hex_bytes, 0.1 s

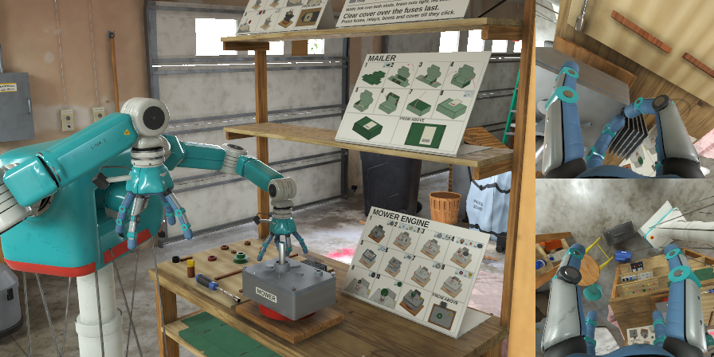R -220 308 980, 1 100 1, 32 -1 95, 126, tips 0 -73 123, 72 0 123, 0 72 123, -72 0 123. L 38 601 1636, 0 100 0, -39 0 92, 6, tips 0 9 110, 80 0 120, 0 -10 110, -79 0 120. Base. Camera 751, 0 21 98, 100 2 0

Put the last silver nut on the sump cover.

800800800800800800000800800800800800800800800800800800800800800800800800800EAD80080E8048008008008007F4801800800800800800800
